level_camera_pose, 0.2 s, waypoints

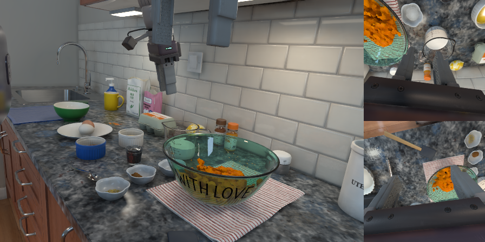R 4 -26 326, 0 100 0, -65 0 76, 94. L -32 85 683, 20 97 13, -42 -4 91, 36. Camera 322, 2 25 97, 100 -8 0
R501493332500600500435500576094 L492521421520597513458496591036

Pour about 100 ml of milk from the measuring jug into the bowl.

R501494331 L504542429530594518468492595036
